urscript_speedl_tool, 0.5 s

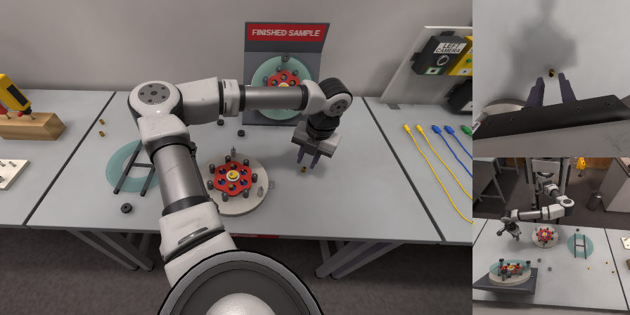R 210 500 399, 0 100 0, 85 -1 -53, 29. Base. Head 3 50. Camera 550, 0 77 64, 100 0 0

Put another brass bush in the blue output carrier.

speedl(in_tool([0.001, 0.001, 0.044, 0.00, 0.00, 0.00]), a=5)
rq_move(188)
set_base([0.000, 0.000, 0.000])
set_head([0.00, 0.00])
